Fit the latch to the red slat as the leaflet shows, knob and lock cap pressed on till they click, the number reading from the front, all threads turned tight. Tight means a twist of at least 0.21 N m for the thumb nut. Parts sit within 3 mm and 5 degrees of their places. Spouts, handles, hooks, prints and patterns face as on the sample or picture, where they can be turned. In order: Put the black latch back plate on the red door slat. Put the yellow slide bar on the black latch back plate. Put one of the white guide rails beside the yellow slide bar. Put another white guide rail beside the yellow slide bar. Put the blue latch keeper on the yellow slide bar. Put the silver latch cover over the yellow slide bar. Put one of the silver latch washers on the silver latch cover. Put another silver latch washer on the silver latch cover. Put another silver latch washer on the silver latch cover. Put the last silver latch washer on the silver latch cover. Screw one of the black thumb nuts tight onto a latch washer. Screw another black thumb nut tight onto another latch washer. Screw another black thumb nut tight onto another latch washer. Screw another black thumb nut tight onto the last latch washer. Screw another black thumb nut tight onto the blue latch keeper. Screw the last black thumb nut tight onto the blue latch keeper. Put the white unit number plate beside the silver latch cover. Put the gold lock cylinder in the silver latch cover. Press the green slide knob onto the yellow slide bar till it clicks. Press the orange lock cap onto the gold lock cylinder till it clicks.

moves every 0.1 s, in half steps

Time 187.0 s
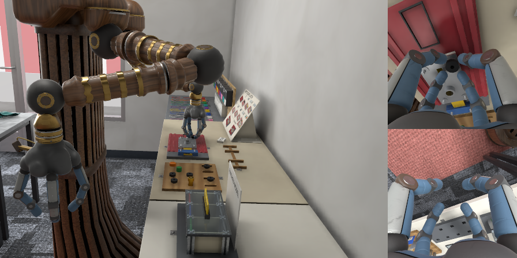C517 R419611433500600500592500538060t500460679i540500679m500540679r460500679e507522481 L504645706500600499582501558038t500529679i529500679m500471679r471500679e419574767

L498500500502396500500
L500498500502396500500e475580436
L498500500502396500500
L498500500502394500500
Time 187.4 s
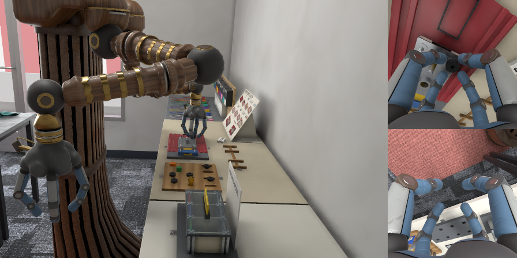C517 R419611433500600500592500538060t500460679i540500679m500540679r460500679e508522481 L504645706500600500515500599038t500529679i529500679m500471679r471500679e413591753

L498500500502402500500e486568424
L500500500502440500500
hold
hold
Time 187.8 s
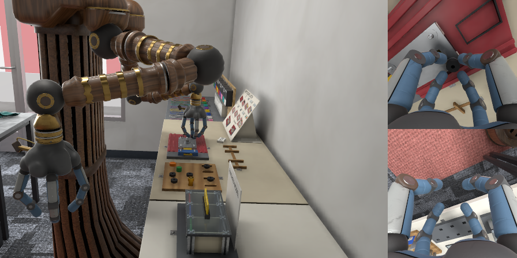C517 R419611433500600500592500538060t500460679i540500679m500540679r460500679e508522481 L505645706500600500478500597038t500529679i529500679m500471679r471500679e410600743

L498500501
hold
hold
L498502501
hold
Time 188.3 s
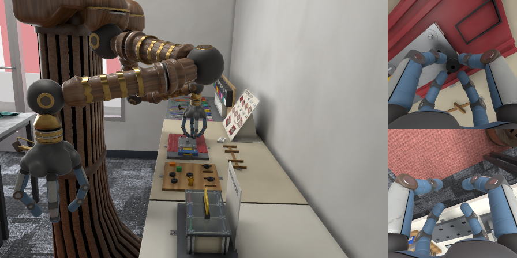C517 R419611433500600500592500538060t500460679i540500679m500540679r460500679e507522481 L504645706500600500478500598038t500529679i529500679m500471679r471500679e411600743

hold
hold
L498502501t500495500i495500500m500505500r505500500e501494511
L498504501498504500500e503484521
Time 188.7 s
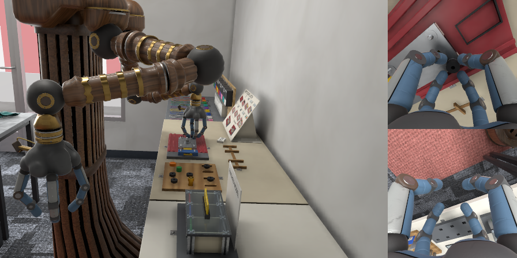C517 R419611433500600500592500538060t500460679i540500679m500540679r460500679e508522481 L504646706500600500479500598033t500526679i527500679m500473679r473500679e411600744

L497502503500508500500t500495500i495500500m500505500r505500500e506478526
L500500502500510498500t500495500i495500500m500505500r505500500e507480522
L500500502498520500500t500499500i495500500m500505500r505500500e503490513
L498500501498536500500i499500500m500506500r506500500
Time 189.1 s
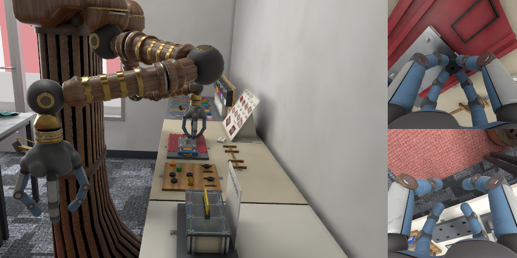C517 R419611433500600500592500538060t500460679i540500679m500540679r460500679e508522481 L504646706500600500492500600026t500524680i523500680m500478680r478500680e411596749

L498500501500566500500t500495497i495500497m500505497r506500497e516458543
L498500501500592500500t500489495i487501493m501512493r512499493
L498500501500604500500t500484492i480501488m501518488r519499488e530424568
L498498501498606500500i479501488m501519488r519499488
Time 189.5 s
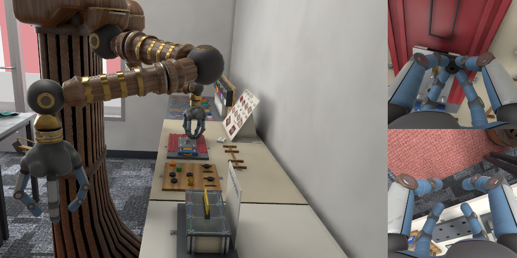C517 R419611433500600500592500538060t500460679i540500679m500540679r460500679e508522481 L504647706500600501558500582022t500521679i522499678m499480678r480501678e416583761

L498496501498606500500e535420556
L498496501498606500500i480502489m502519489
L498496501498604500500r519499489e539422543
L500496502498604500500i480503489
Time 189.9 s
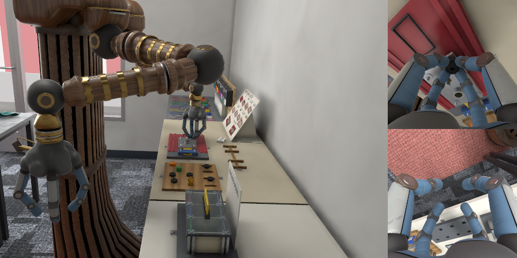C517 R419611433500600500592500538060t500460679i540500679m500540679r460500679e507522481 L504647706500600500599500515022t500521678i521499678m499480678r480500678e424565772

L500496502498606500500e543424532
L500496502498606500500
L500496502498604500500
L500496502500604500500e547428516
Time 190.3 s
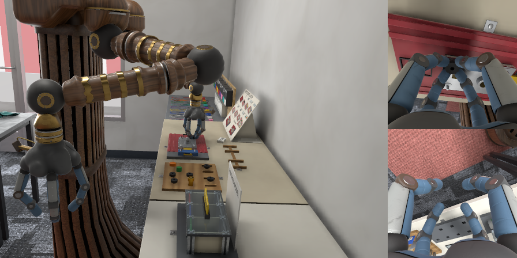C517 R419611433500600500592500538060t500460679i540500679m500540679r460500679e507522481 L504647706500600500579500439022t500521678i521499678m499479678r480500678e434548778

L500496500500604500500
L500496500498606500500
L500496500498606500500e549430502
L500496500500604500500
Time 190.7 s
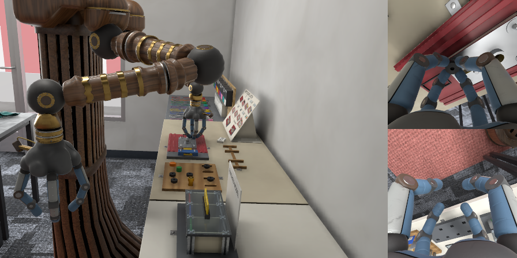C517 R419611433500600500592500538060t500460679i540500679m500540679r460500679e507522481 L504647706500600500510500401022t500521678i521499678m499479678r480500678e445532780

L498496500500604500500
L498496500500606500500i481504489m503519489r519498489e552434491
L498496500500606502500
L498496500500606502500
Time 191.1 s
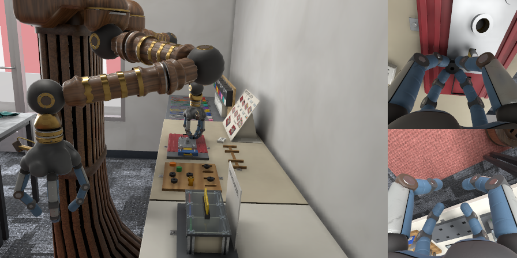C517 R419611433500600500592500538060t500460679i540500679m500540679r460500679e507522481 L504647706500600501435500424022t500521678i521500678m500479678r480500678e457518778

L498496500500606500500
L498496500498604500500e550442476
L498496500500604502500
L498496500500606500500
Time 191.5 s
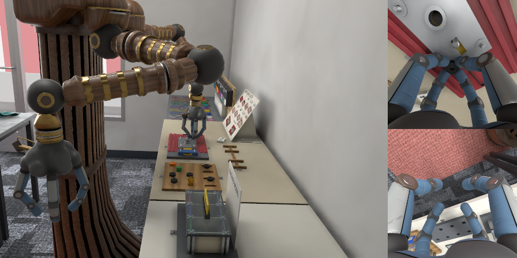C517 R419611433500600500592500538060t500460679i540500679m500540679r460500679e507522481 L504647706500600500400500494022t500521678i521500678m500479678r480500678e468504772

L498496500500606500500
L498496500500604500500e554448458
L498496500500600500500
L498494500500594500500e546458458
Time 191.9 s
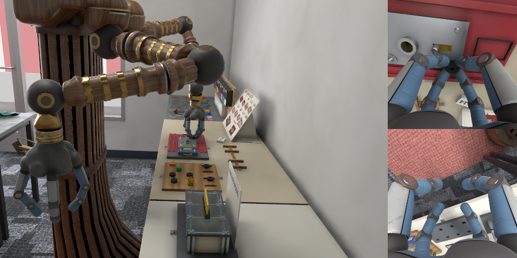C517 R419611433500600500592500538060t500460679i540500679m500540679r460500679e507522481 L505647706501600500419500559022t500521678i521500678m500480678r480500678e479493764

L498494500500564500500
Le511490488
hold
L496496501500500500500
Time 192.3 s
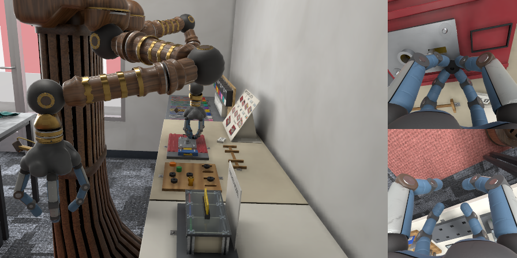C517 R419611433500600500592500538060t500460679i540500679m500540679r460500679e507522481 L505647706500600500439500579022t500521678i521500678m500479678r480500678e483490761

hold
Lt500489494i483503491m502517491r516499491
L498494500500498500500t500495498i493501497m501507497r507500497e495504505
L498494500500496500500t500501500i501500500m500499500r499500500e486510513
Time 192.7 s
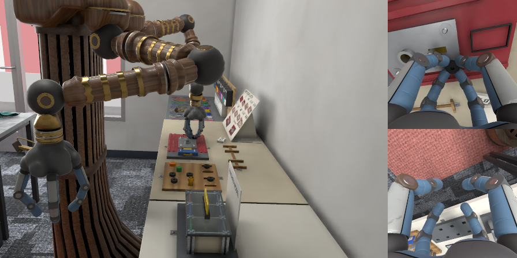C517 R419611433500600500592500538060t500460679i540500679m500540679r460500679e507522481 L505646706500600500439500579023t500522679i522500679m500479679r479500679e482490761

L498494501500494500500e484514514
L496496501500492500500t500501499i501500499m500498499r499500499e481516518
L498498500500480498500t500502499i502500499m500498499r498500499
L498498501500466498500t500504500i504500500m500496500r496500500e489512510
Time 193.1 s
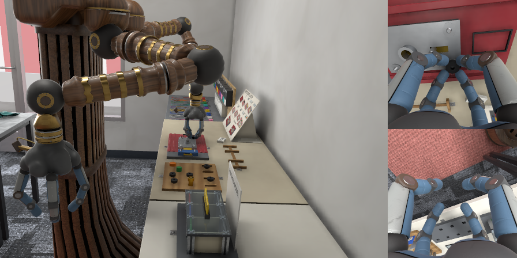C517 R419611433500600500592500538060t500460679i540500679m500540679r460500679e507522481 L504646706500600500430500571029t500525678i524500678m500476678r476499678e478494765

L498498501500440500500t500505500i505500500m500495500r494500500
L498500501500412500500
L498502501500398500500i502500500
L498500501500394500500i501500501m500499501
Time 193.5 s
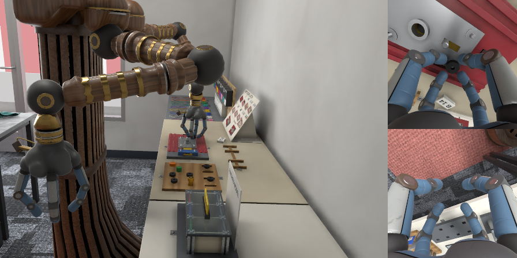C517 R419611433500600500592500538060t500460679i540500679m500540679r460500679e507522481 L504646706499600501401499512037t500529678i528500678m500472678r471499678e470502771

L498500501500394500500
L498500501500396498500r500501500
L498500501500396498500
L498500500500396500500
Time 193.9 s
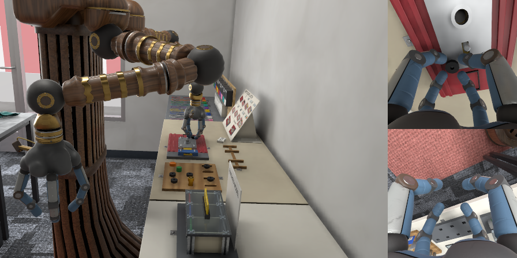C517 R419611433500600500592500538060t500460679i540500679m500540679r460500679e507522481 L504646706499600500423500436038t500529678i529500679m500472679r471500678e459514777

L498500500500396500500e449570516
L498500500500394498500
L498500501500394498500
L498498501500396500500
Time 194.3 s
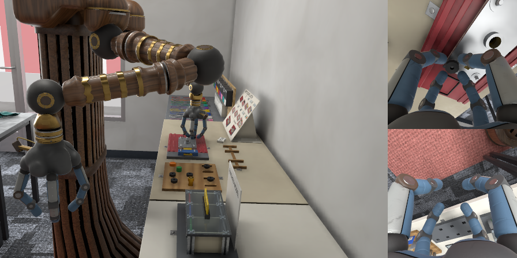C517 R419611433500600500592500538060t500460679i540500679m500540679r460500679e507522481 L504646706500600500493500400037t500529678i529500679m500472679r471500678e447529780

L500500502500396500500e455570497
L500500500502396500500
L498500500502394500500e457576489
L498500500502394499500
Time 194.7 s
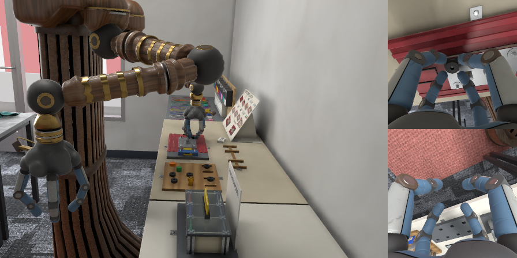C517 R419611433500600500592500538060t500460679i540500679m500540679r460500679e507522481 L504646706499600499559500419037t500529678i529500679m500472679r471500678e437545779

L498500500500396498500e454578480
L498498500500396498500
L496500501502396500500e460578471
L498500501502396500500
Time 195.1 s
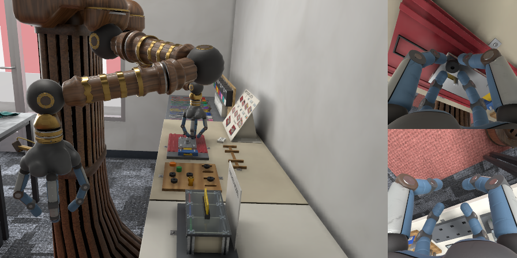C517 R419611433500600500592500538060t500460679i540500679m500540679r460500679e507522481 L504646706500600499600500497037t500529678i529500679m500472679r471500678e426561774

L498500500500394500500
L500500500500394500500e464580454
L498500500502396500500
L498500500502396500500e472580441
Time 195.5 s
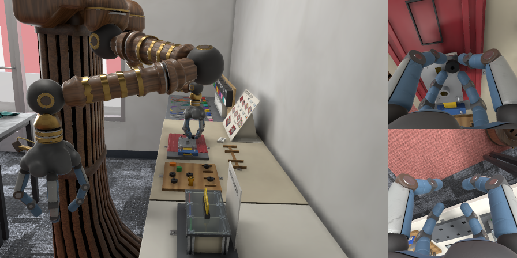C517 R419611433500600500592500538060t500460679i540500679m500540679r460500679e507522481 L504646706500600499571500570037t500529678i529500679m500472679r471500678e417579764

L498500500502396500500
L498500500502396500500e477578428
L500500500502396500500
L498500500502398500500e485572420
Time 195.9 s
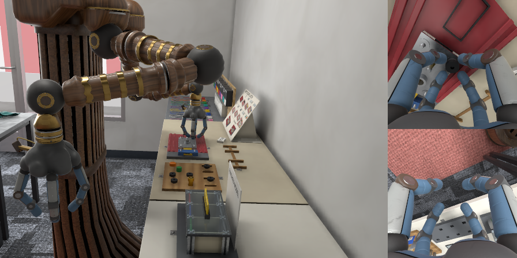C517 R419611433500600500592500538060t500460679i540500679m500540679r460500679e508522481 L504646706500600499509500600037t500529678i529500679m500472679r471500678e411596748

L498500500502430500500
hold
hold
L497500503500500500500
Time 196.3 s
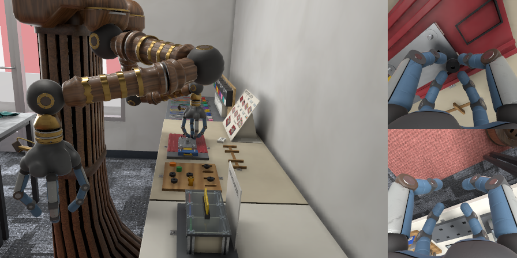C517 R419611433500600500592500538060t500460679i540500679m500540679r460500679e508522481 L504646706500600500477500597037t500529678i529500679m500472679r471500678e410602741

hold
L498500501t500499501i498500500m500502500r501500501
L498502500500504500500t500496501i494500500m500506500r504500501e504494509
L500504500500506500500t500495500r505500500e505486520
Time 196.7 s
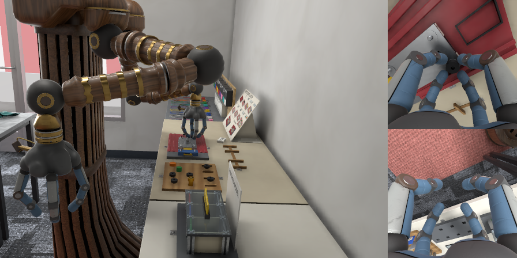C517 R419611433500600500592500538060t500460679i540500679m500540679r460500679e508522481 L504646706500600500479500598032t500526679i526500679m500475679r473500679e410601742

L500504502500506500500t500494500i494500500m500506500r506500500e506480526
L498502501500508500500i494500500m500506500r506500500e506480526
L498500501500518500500t500500499i499500500m500503500r506500500e505490514
L498500501498532500500t500494497i492500496m500508496r507500496
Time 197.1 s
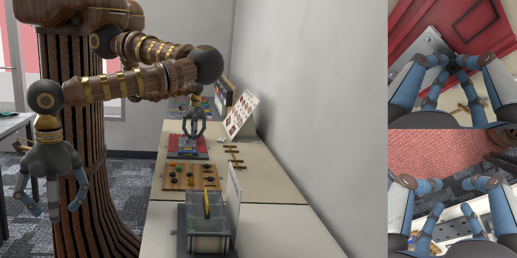C517 R419611433500600500592500538060t500460679i540500679m500540679r460500679e508522481 L504646706500600500490500599027t500525680i523500680m500478680r477501680e411598746

L498502501498560500500t500488494i483500491m500516491r515499491e510462542
L498500501500590500500t500485493i480501489m501519489r518499489
L500500502500604500500i480501489m501519489r518499490e530426570
L500500502498606500500t500485492i478502487m502521487r520498488
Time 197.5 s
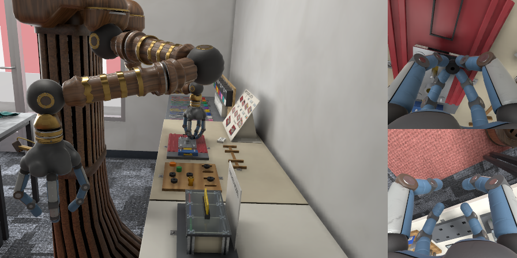C517 R419611433500600500592500538060t500460679i540500679m500540679r460500679e508522481 L504647706500600501554500584024t500522679i522498679m499479679r478501679e415585759

L500498502498606500500t500484491i476503486m502524486r522498487e532422560
L500498502498606500500m502523486
L500498502498606500500e538420547
L500498500498606500500i476504486
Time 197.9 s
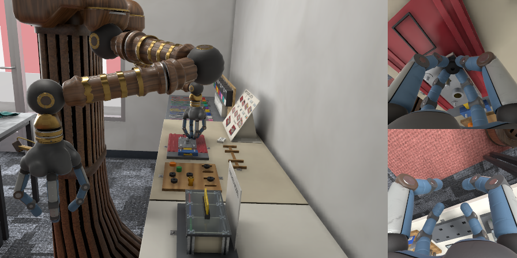C517 R419611433500600500592500538060t500460679i540500679m500540679r460500679e508522481 L504647706500600501598500518023t500522678i521498679m499479679r478501678e423567771

L500498500498606500500e543422536
L500498500498606500500
L500498500498606500500e544426524
L498498500498608500500i477505486m503523486r522497487
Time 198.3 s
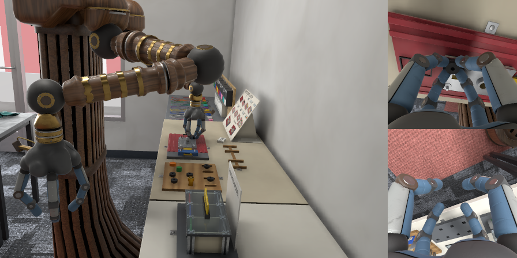C517 R419611433500600500592500538060t500460679i540500679m500540679r460500679e508522481 L504647706500600501580501440023t500522678i521498679m499479679r478501678e433550777

L498498500498608500500e546428514
L498498500498606501500
L498496500498606501500
L498498500498606500500i477506486e552434497
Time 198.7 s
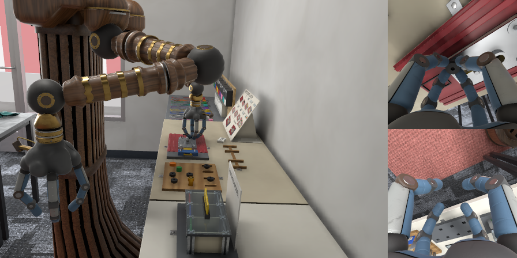C517 R419611433500600500592500538060t500460679i540500679m500540679r460500679e507522481 L504647706499600500521500402023t500522678i521498679m499479679r478501678e445533780

L498498500500606500500
L498496500500606500500
L498496500500606500500i477507487m505523486r522496487e555436485
L498496500500606502500
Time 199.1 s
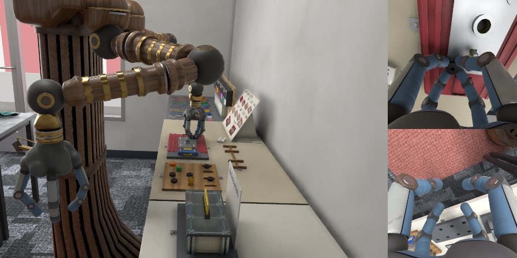C517 R419611433500600500592500538060t500460679i540500679m500540679r460500679e507522481 L505647706500600501436501423022t500521678i521498678m497480679r479502678e456519778

L498496500500608502500t500489495i483508491m507518490r517494491
L496496499498608500500t500490495i484508491m508516491r515493492
L496496501498608500500t500488494i483508490m508518489r518491490e551440472
L498498501500604500500t500487493i481508489m509521488r520490488
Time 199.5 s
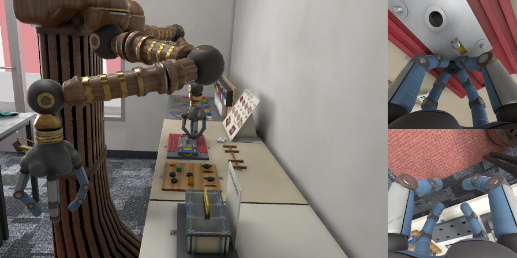C517 R419611433500600500592500538060t500460679i540500679m500540679r460500679e507522481 L504647706500600500400500494022t500521678i520498678m497480678r479503678e467505773

L498498501502570500500t500485492i478509487m510523486r522490487
L498496501500530500500
Li479511487m512523486r521489487
L498496501500502500500i479512487r521488487
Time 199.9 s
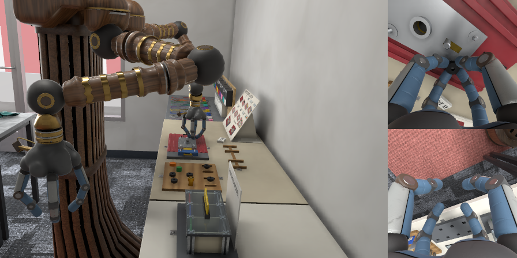C517 R419611433500600500592500538060t500460679i540500679m500540679r460500679e507522481 L504647706500600500401500515022t500521678i520497678m496480678r479504678e472500770

hold
Lt499488493i481510488m511520488r519489489
Lt500495497i492504496m504509496r508496496e495508503
Lt500501500i501500500m500499500r499500500e490510508
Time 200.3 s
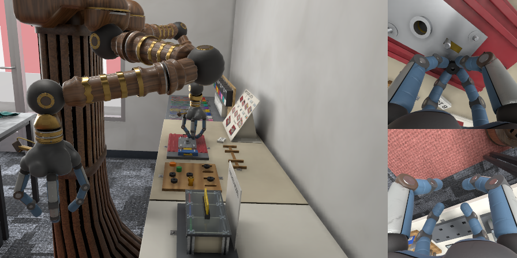C517 R419611433500600500592500538060t500460679i540500679m500540679r460500679e507522481 L504647706500600500401500515023t500522678i520497678m495480678r478505678e471501770

Lt500501500i501500500e487512509
L498498501t500501500i502501500m501498500r499499500e488520507
Lt500502500i502501500m501498500r498499500e488520507
L500498502t500504500i505501500m501495500r496499500e485518509
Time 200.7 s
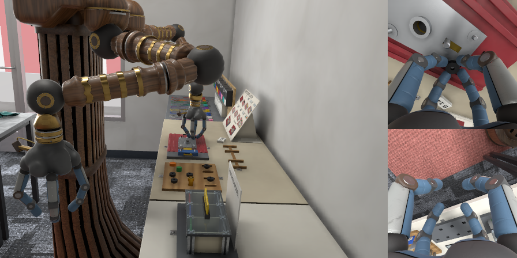C517 R419611433500600500592500538060t500460679i540500679m500540679r460500679e507522481 L504647706500600500401500516028t500525679i523497679m495477679r476504678e468505772

Lt500505500i506502500m503494500r495497500e490514506
Lt500503500i505502500m503495500
Li503502500m503497500r498497500
Lm502499500
L498498500t500502500i502501500m501498500r498499500
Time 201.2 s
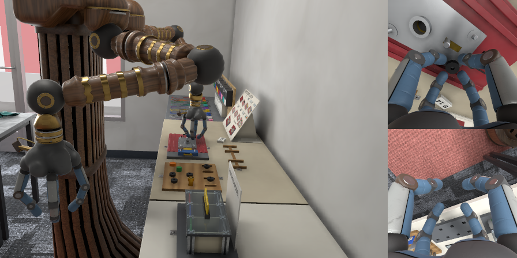C517 R419611433500600500592500538060t500460679i540500679m500540679r460500679e507522481 L505647706500600500401500516037t500528679i529499679m499471679r472501678e466506773

L498486500t500503500i503501500m501497500r496499500e488506505
L498470500e472508513
L496462491500492500500e479504509
L497462479500482500500e496502501
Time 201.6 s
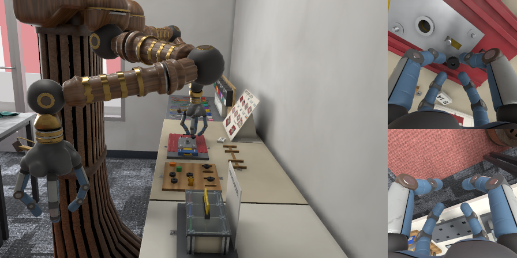C517 R419611433500600500592500538060t500460679i540500679m500540679r460500679e507522481 L504641705500600500401500514043t500531679i531500679m500469679r469500678e462507775

L498472452500472500500
L497482431500462500500
L496490412500452500500
L497494400500442500500
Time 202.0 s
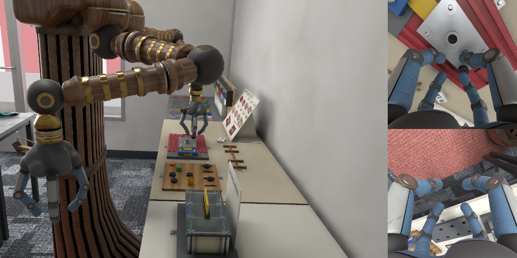C517 R419611433500600500592500538060t500460679i540500679m500540679r460500679e507522481 L504637691500600501401500485043t500531679i532500679m500468679r468500678e467514773

L496498394500436500500
L496500396500432500500e552598458
L495500398500430500500
L497500400500430498500
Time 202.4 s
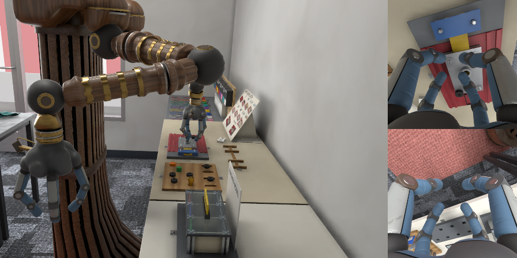C517 R419611433500600500592500538060t500460679i540500679m500540679r460500679e507522481 L504636668499600501421500439043t500531679i532500679m500468679r468500678e479534763

L497502400499428498500
L496502402498428500500e538594431
L496500402500428500500e534598424
L494500401500428498500e534590416
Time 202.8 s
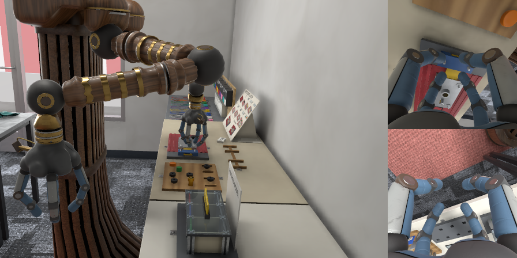C517 R419611433500600500592500538060t500460679i540500679m500540679r460500679e507522481 L504637645499600500465500406043t500531679i532500679m500468679r468500678e489555747

L496500404500428498500e541564411
L495500406499430498500
L496500404499432498500
L494500402500432498500
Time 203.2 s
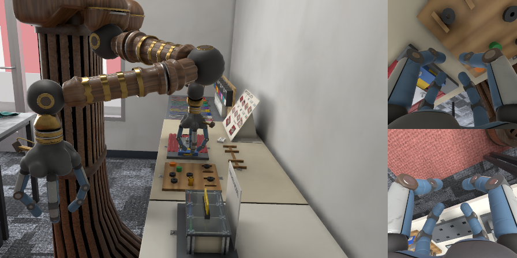C517 R419611433500600500592500538060t500460679i540500679m500540679r460500679e507522481 L503637624499600500518500402043t500531679i532500679m500468679r468500678e496570727

L495500400500432498500e527548395
L495500398499432498500e540516399
L497502400499438498500e537506402
L497506408498446500500
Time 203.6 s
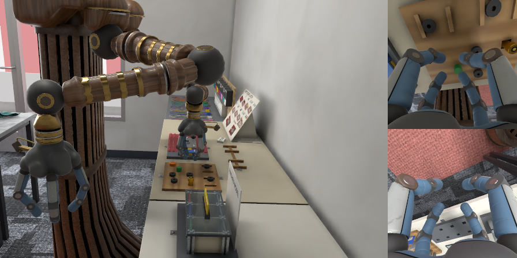C517 R419611433500600500592500538060t500460679i540500679m500540679r460500679e507522481 L503637601500600501564501423043t500531679i532500679m500468679r468500678e503576704

L496516425498456500500
L495524445499466498500
L498528468499476498500
L499530487498484500500
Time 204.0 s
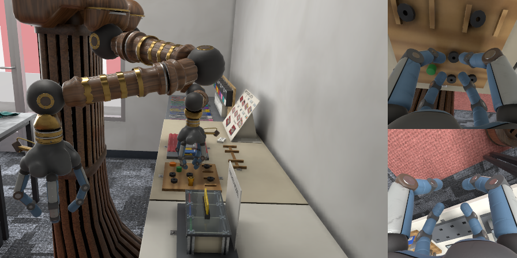C517 R419611433500600500592500538060t500460679i540500679m500540679r460500679e508521481 L502642587499600501582501443043t500531679i532500679m500468679r468500678e503582691

L500522500498492500500
L499508504499498498500
hold
L498498501
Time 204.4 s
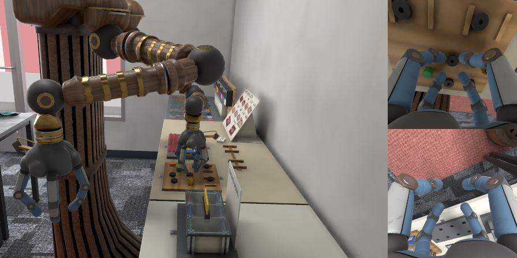C517 R419611433500600500592500538060t500460679i540500679m500540679r460500679e507521481 L502645587500600500585500447043t500531679i532500679m500468679r468500678e501583691

hold
L498504501
L500510502498500500500
L499516504
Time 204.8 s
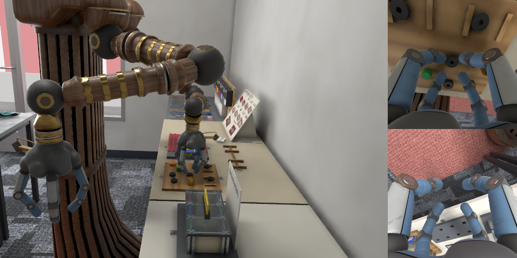C517 R419611433500600500592500538060t500460679i540500679m500540679r460500679e507521481 L502647587500600500585500447043t500531679i532500679m500468679r468500678e501584691

L497520503
L496520501
L498518501
L498512501
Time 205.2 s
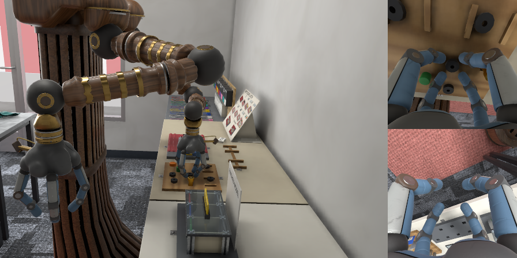C517 R419611433500600500592500538060t500460679i540500679m500540679r460500679e507521481 L502651587500600500585500447043t500531679i532500679m500468679r468500678e500585692

L498508501
L498504501
hold
hold
Lt500496500i497500500m500504500r503500500
